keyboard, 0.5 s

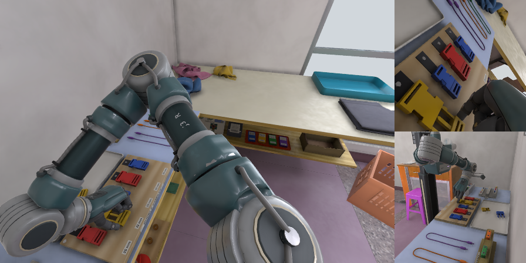R -207 479 211, 25 97 -5, 25 -2 97, 24, tips 13 19 124, 15 69 125, 7 45 63, -10 43 57, -22 42 51. Camera 510, 0 65 76, 100 0 0

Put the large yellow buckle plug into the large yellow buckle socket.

> a23 f1 w6 x16 thumb 1 5 -1 index 0 -4 -1 ring 0 0 -1
